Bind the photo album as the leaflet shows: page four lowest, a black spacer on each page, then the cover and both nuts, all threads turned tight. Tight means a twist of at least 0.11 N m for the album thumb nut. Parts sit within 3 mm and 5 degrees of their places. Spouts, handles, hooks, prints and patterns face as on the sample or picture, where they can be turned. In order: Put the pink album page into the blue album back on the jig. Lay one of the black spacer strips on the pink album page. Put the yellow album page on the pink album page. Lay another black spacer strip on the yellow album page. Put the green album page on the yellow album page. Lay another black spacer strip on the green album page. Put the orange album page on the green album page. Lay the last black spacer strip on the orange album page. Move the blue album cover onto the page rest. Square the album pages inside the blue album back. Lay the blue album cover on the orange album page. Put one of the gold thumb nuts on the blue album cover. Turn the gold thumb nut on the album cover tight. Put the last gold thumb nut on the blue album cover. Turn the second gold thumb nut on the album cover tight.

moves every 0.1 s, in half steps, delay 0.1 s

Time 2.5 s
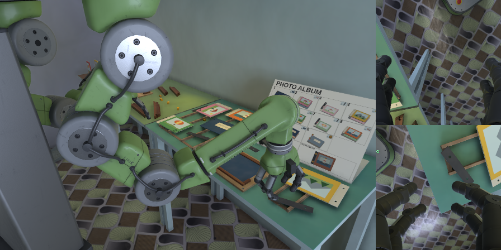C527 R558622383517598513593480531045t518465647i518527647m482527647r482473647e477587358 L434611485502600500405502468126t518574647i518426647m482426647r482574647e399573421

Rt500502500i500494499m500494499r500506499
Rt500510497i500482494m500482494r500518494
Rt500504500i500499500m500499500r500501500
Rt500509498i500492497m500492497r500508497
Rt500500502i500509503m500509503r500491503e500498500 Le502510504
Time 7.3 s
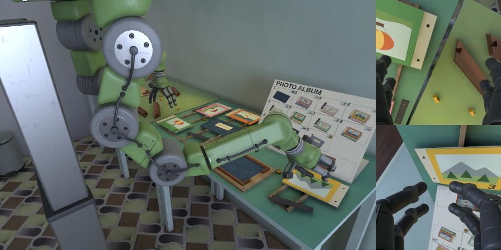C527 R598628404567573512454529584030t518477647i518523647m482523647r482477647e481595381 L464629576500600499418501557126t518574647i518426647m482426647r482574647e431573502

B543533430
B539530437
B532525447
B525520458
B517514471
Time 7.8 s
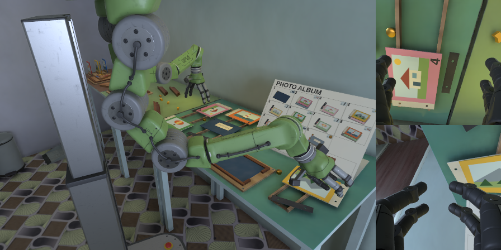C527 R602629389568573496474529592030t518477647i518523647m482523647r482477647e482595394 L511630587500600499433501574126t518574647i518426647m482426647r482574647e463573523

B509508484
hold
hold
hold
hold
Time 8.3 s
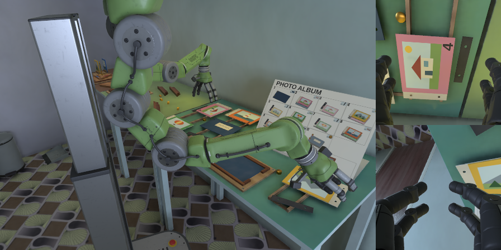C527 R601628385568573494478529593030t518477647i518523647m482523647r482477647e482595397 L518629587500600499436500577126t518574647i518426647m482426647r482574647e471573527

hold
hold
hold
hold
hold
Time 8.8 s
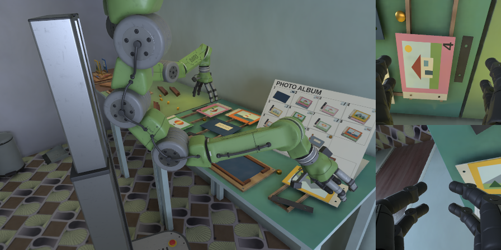C527 R602629386568573494478529593030t518477647i518523647m482523647r482477647e483595397 L519630587500600499436500577126t518574647i518426647m482426647r482574647e471573527

hold
L504504496
L509512493500502500500
L517524488500504500500
L521532486502506500500
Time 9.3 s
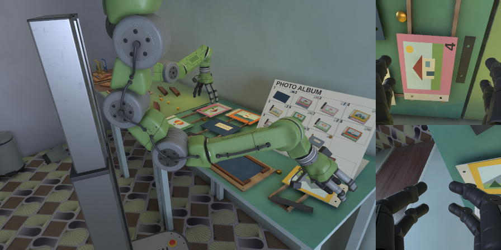C527 R601629386568573494478529593030t518477647i518523647m482523647r482477647e483595397 L520631586500600499437501578126t518574647i518426647m482426647r482574647e471574527

L519530486
L511518491
L504508496
hold
L500498498500502500500
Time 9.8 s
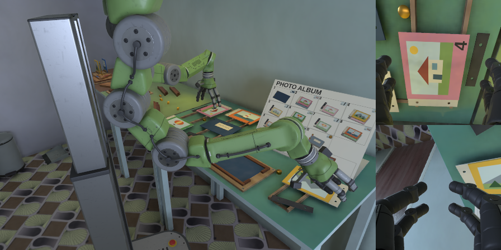C527 R601629386568573494478529593030t518477647i518523647m482523647r482477647e483595397 L524637584500600500439500579126t518574647i518426647m482426647r482574647e473576526

hold
hold
L500506496
L504516496
L505532493
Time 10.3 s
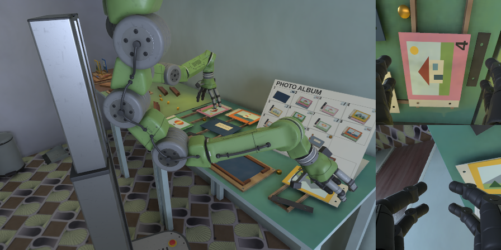C527 R601629386568573494478529593030t518477647i518523647m482523647r482477647e483595397 L524638584500600500439500579126t518574647i518426647m482426647r482574647e473576526

L507544491
L505546491
L502536496
L498526498
L498514500
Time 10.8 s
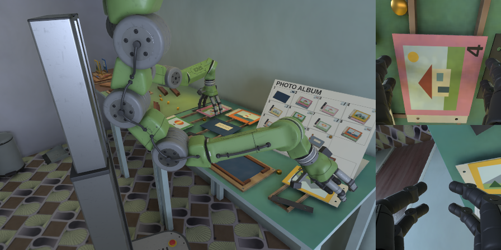C527 R601629386568573494478529593030t518477647i518523647m482523647r482477647e483595397 L526648583499600500439500579126t518574647i518426647m482426647r482574647e474580526

L498506500500500498500
L498502500
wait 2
Lt500497500i500503500m500503500r500497500
Lt500495500i500505500m500505500r500495500
Lt500495500i500505500m500505500r500495500
Lt500496500i500504500m500505500r500496500
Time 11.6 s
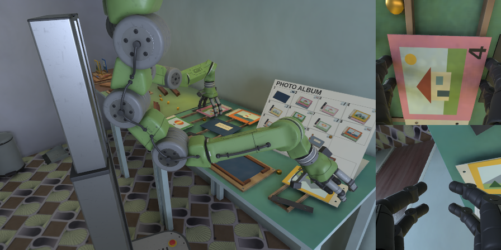C527 R601629386568573494478529593030t518477647i518523647m482523647r482477647e483595397 L526650583500600500439500580125t518570647i518430647m482430647r482570647e474580526

Lt500500501i500501501m500502501r500498501
Lt500496502i500509503m500509503r500491503
Lt500490503i500516504m500516504r500484504
Lt500487503i500520504m500520504r500480504
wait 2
L500490498
L500476498
L498454498500502500500
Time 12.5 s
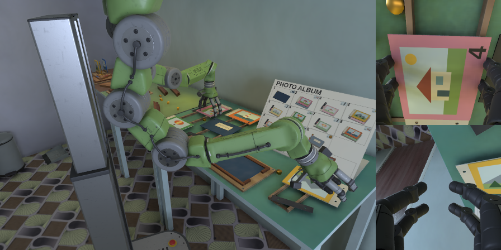C527 R601629386568573494478529593030t518477647i518523647m482523647r482477647e483595397 L526649583500600500439500579120t518568648i518432647m482432647r482568647e474580526

L499438490500508500500
L506436459500534500500
L512444424500566500500
L516462400500586500500
L517474392500594500500
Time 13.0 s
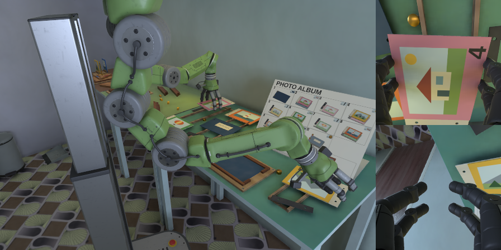C527 R601629386568573494478529593030t518477647i518523647m482523647r482477647e483595397 L527636575500600500460500592120t518568648i518432647m482432647r482568647e472578521

Re502502500 L517484390500596502500e482488446
L519486391500596500500
L517488392498596500500
L517490392498598500500
L517490392498596500500
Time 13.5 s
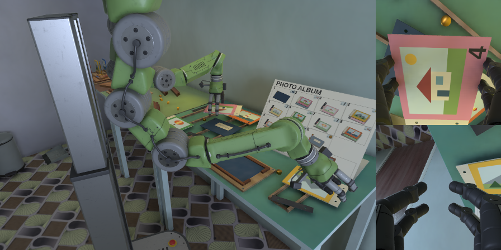C527 R601629385568573494478529593030t518477647i518523647m482523647r482477647e483595397 L533631548500600501542499591120t518568648i518432647m482432647r482568647e467576507

L517492392498596500500
L517494394500596500500
L517498394500596500500
L517500394498594500500
L517500394498596500500
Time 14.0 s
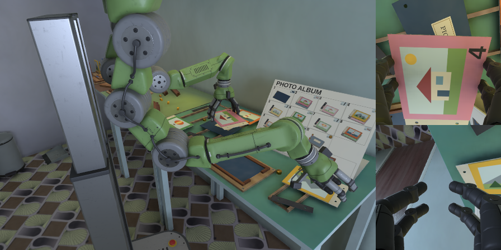C527 R601629385568573494478529593030t518477647i518523647m482523647r482477647e483595397 L538630520500600501597500526120t518568648i518432647m482432647r482568647e464574498

L517500394498596500500
L517502394498594498500
L517504394498594498500
L517506394498596500500
L517508394498596500500
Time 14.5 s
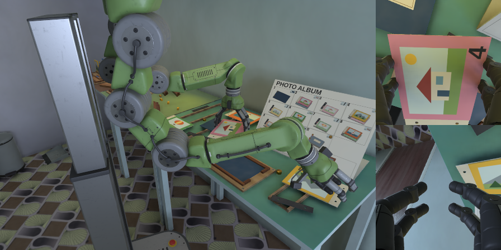C527 R601629385568573494478529593030t518477647i518523647m482523647r482477647e483595397 L543631492500600501583500444120t518568648i518432647m482432647r482568647e466572492

L517510394498596498500
L517510396498594498500
L517512396498596498500
L517514394498596500500
L517514394500596500500
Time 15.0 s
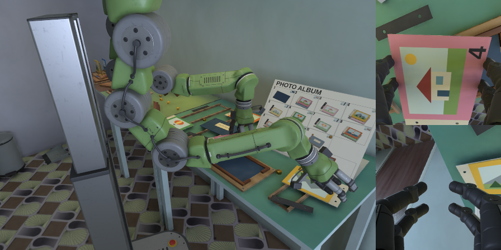C527 R601629385568573494478529593030t518477647i518523647m482523647r482477647e483595397 L549634465500600500511500401120t518568648i518432647m482432647r482568647e474570484

L517514396498594498500
L518516400498590498500
L515516412498580498500
Re504500500 L513512428498566498500e530500461
L507508453498546498500e521504474
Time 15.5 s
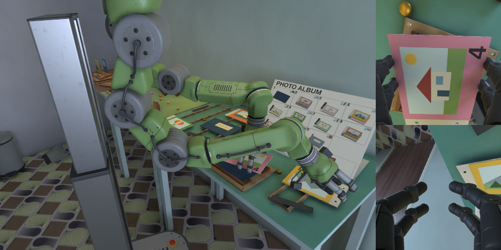C527 R602629385568573494478529593030t518477647i518523647m482523647r482477647e483595397 L554638438500600501435501424120t518568648i518432647m482432647r482568647e485566471

L503504472498528498500e514502484
L501502488498512500500e507498493
hold
hold
hold
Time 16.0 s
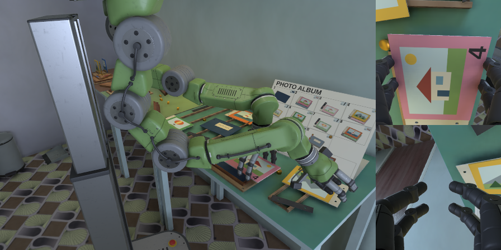C527 R601629385568573494478529593030t518477647i518523647m482523647r482477647e483595397 L555640431500600500419500442120t518568648i518432647m482432647r482568647e488567467

L498498502
hold
L498498504
L496498504
L496498504
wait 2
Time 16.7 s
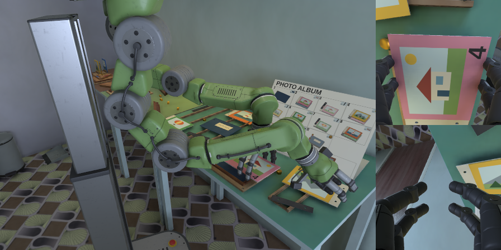C527 R602629385568573494478529593030t518477647i518523647m482523647r482477647e483595397 L555640431500600500419500442120t518568648i518432647m482432647r482568647e488567468

hold
L495498507
L491498511
L484500522
L479500530
L474502537t500489502m500519504r500480504
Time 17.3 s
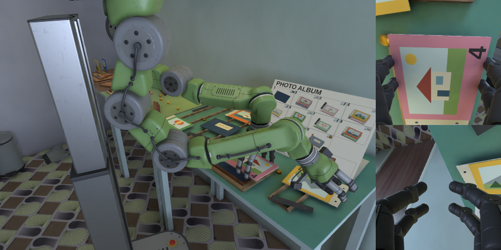C527 R602629385568573494478529593030t518477647i518523647m482523647r482477647e483595397 L554640433500600500419500442120t518568648i518432647m482432647r482568647e486568469

L472502539
L472502537
L475502533
L480502524
L488500517
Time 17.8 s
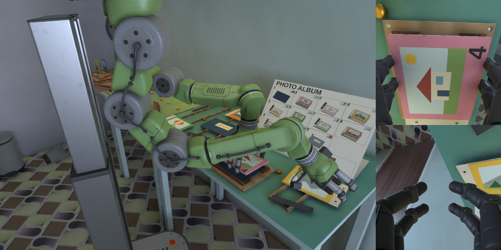C527 R601629385568573494478529593030t518477647i518523647m482523647r482477647e483595397 L547641442500600500419500442120t518568647i518432647m482432647r482568647e478570475

L493500509
L496504502
L498508500
L498510500
L498512502
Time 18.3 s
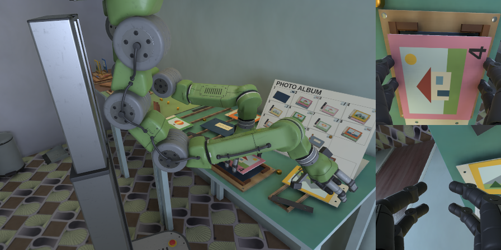C527 R602629385568573494478529593030t518477647i518523647m482523647r482477647e483595397 L546642444500600500419500442120t518568647i518432647m482432647r482568647e476571477

L498512502
L498512502
L496512500
L496508500
L498506500
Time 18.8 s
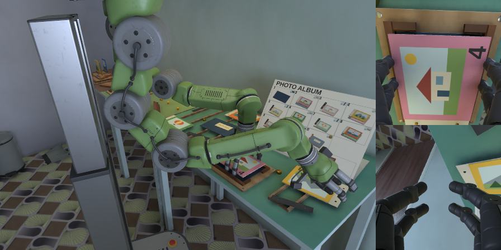C527 R601629385568573494478529593030t518477647i518523647m482523647r482477647e483595397 L546645444500600500419500441120t518568647i518432647m482432647r482568647e476572476

L498502502
hold
hold
hold
R496498502494494503500 Lt500495501i500509502m500510502r500490502
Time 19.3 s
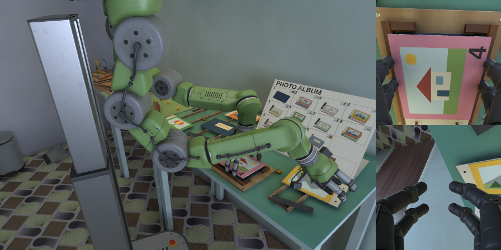C527 R602629385568573494478529593030t518477647i518523647m482523647r482477647e483595397 L546646445500600500419500442120t518568647i518432647m482432647r482568647e476573476

R492500503489486507500 Lt500500501i500500501m500500501r500500501
R488500503477472514500 Lt500501500i500499500m500499500r500501500
R485502506468458521500 L498496500t500501500i500498500m500498500r500501500
R481502508459442528500 L498486500t500502500i500498500m500498500r500502500
R477506506455430533500e530474497 L498474502500500498500t500497500i500501500m500502500r500498500e500498500
